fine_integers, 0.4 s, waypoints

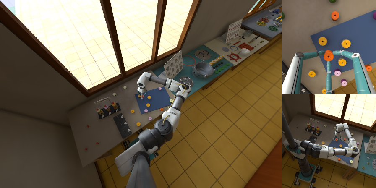R 450 -337 106, 0 -1 -100, -92 -40 0, 31, tips 0 -22 198, 18 10 198, -20 11 199. Base. Camera 34 -48 1092, 40 -26 -88, -55 -83 0
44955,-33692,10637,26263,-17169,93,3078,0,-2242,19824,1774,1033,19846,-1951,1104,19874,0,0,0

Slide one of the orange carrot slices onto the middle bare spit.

40967,-23318,13186,26443,-16902,57,1578,0,-1652,19653,1135,660,19648,-1132,543,19588,5,-1,0
